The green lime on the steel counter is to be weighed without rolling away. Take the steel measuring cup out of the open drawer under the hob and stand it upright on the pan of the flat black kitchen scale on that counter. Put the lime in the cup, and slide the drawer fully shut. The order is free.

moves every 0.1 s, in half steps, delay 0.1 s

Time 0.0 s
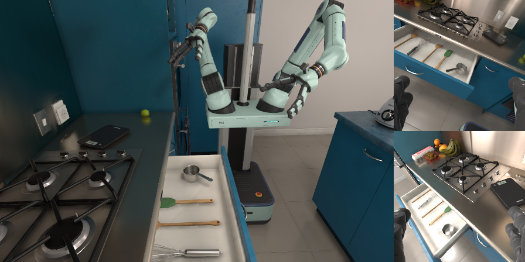C527 R484540510459562434428523566152t500408677i515590678m485590678e502516642 L584575463419557482460470587152t500592677i515409678m485409678e664491548

hold
R503500486504498501500t500504500i500497500m500497500
R504500465513494501500t500507500i500493500m500493500
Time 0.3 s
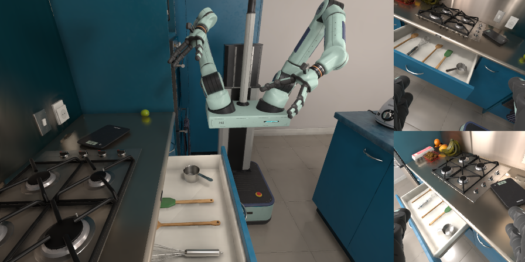C527 R485540510459562434428522566152t500408677i515590678m485590678e502516642 L584575463419557482460470587152t500592677i515409678m485409678e664491548

R507500439518488501500t500510500i500490500m500490500e497438429
R509500422524486501500t500510500i500490500m500490500e512426411
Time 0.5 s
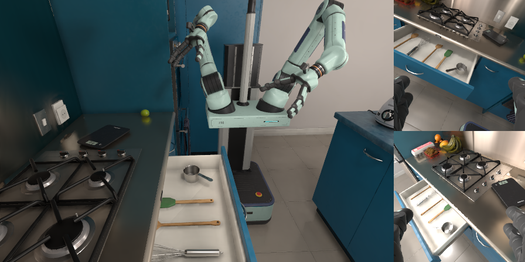C527 R485540505460566436426518565148t500414677i515585679m485585679e501512638 L584575463419557482460470587152t500592677i515409678m485409678e664491548

R509504416525484503500t500509500i500490500m500490500e505426395
R511512415528482503500t500507500i500490500m500490500e483438386
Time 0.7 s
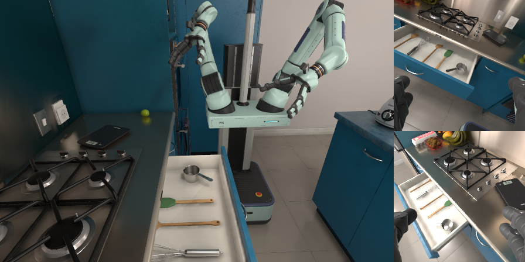C527 R486540497463572441422511562135t500420677i515578679m485578679e502503628 L584575463419557482460470587152t500592677i515409678m485409678e664491548

R509522416530480501500t500506499i500490499m500490499
R508536421531478500500t500506499i500490499m500490499
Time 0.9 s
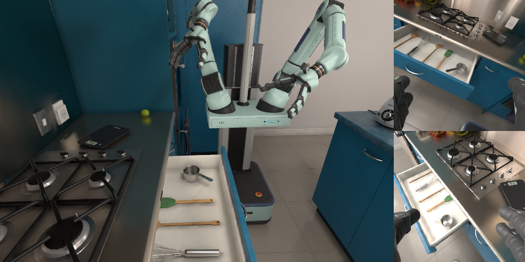C527 R488542488467578447418504557124t500425677i515572679m485572679e500496616 L585575463419557482460470587152t500592677i515409678m485409678e664491548

R509550428530478498500t500506500i500489500m500489500
R508566435527478498500t500507500i500495500m500495500
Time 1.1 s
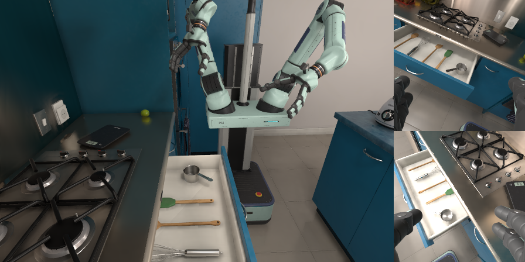C527 R489546479471584454414498550114t500429676i515565678m485565678e497492602 L584575463419557482460470587152t500592677i515409678m485409678e664491548

R505580446527478498500t500508500i500494500m500494500
R504594459525478497500t500509500i500495500m500495500
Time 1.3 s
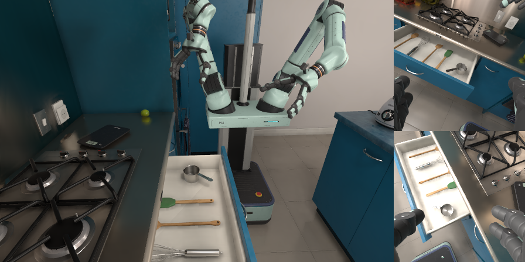C527 R489554473475589461410493543106t500433677i515562678m485562678e494489590 L584575463419557482460470587152t500592677i515409678m485409678e664491548

R504602470521478496500t500503500i500499500m500499500
R501606479516480496500t500504500i500494500m500494500
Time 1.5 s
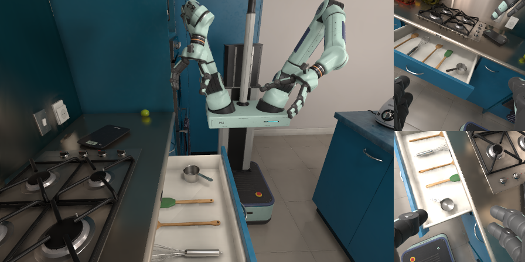C527 R490565469479592468407491534098t500438677i515558678m485558678e492488580 L584575463419557482460470587152t500592677i515409678m485409678e664491548

R500606486511480494500t500498500i500498500m500498500
R500608489510480493500t500502500
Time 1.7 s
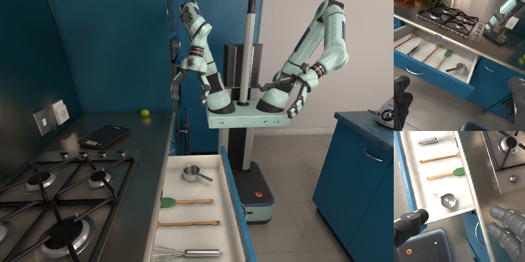C527 R490577467483595472404490527095t500439677i515557678m485557678e490489573 L584575463419557482460470587152t500592677i515409678m485409678e664491548

R500608489507480493500t500502500i500499500m500499500
R501608487504480493500t500510500i500493500m500493500
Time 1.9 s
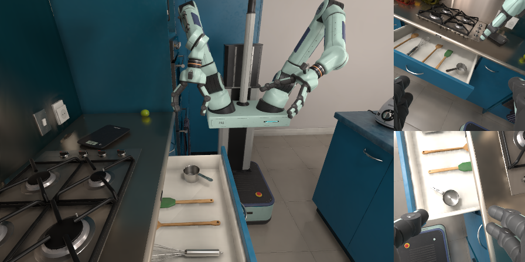C527 R490589466487596475402492519095t500439677i515556678m485556678e489489567 L584575463419557482460470587152t500592677i515409678m485409678e664491548

R503608489503480494500t500502500i500501500m500501500
R500608489500482494500
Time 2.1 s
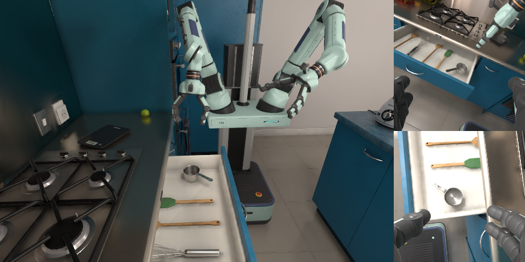C527 R491600464491597476401494511087t500444677i515553678m485553678e488490560 L584575463419557482460470587152t500592677i515409678m485409678e664491548

R500606489497482494500t500498500
R500608489494480494500
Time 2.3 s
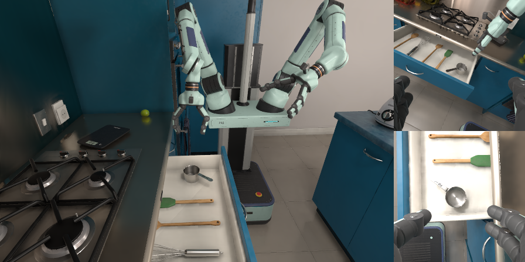C527 R491612463495597476400496505091t500442677i515555678m485555678e486492553 L584575463419557482460470587152t500592677i515409678m485409678e664491548

R501608487493480496500
R501604487493480496500
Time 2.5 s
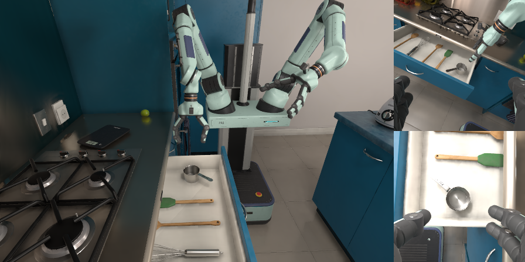C527 R491624462499597474400498497092t500442677i515556678m485556678e484495545 L584575463419557482460470587152t500592677i515409678m485409678e664491548

R501594490493482496500
R501574493493486496500
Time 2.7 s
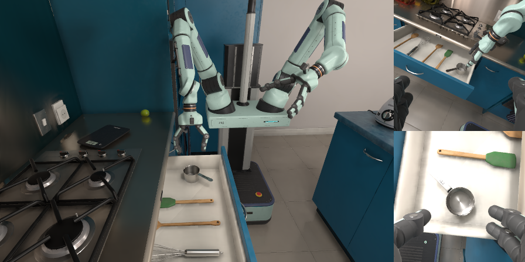C527 R491636460502596472401499490092t500442677i515556678m485556678e481499537 L584575463419557482460470587152t500592677i515409678m485409678e664491548

R501550496494490497500
R499522499
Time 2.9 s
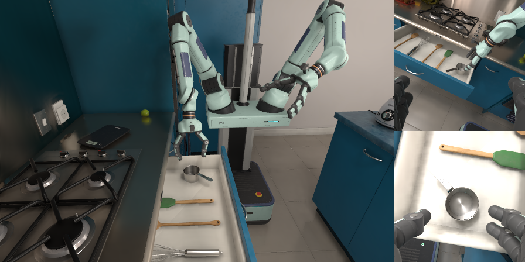C527 R491643460505595471401501485092t500442677i515556678m485556678e480503531 L584575463419557482460470587152t500592677i515409678m485409678e664491548

hold
R500498500499500501500
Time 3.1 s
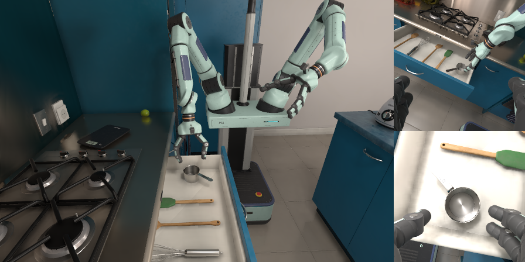C527 R491645459506595470401501484092t500442677i515556678m485556678e479504528 L584575463419557482460470587152t500592677i515409678m485409678e664491548

hold
hold
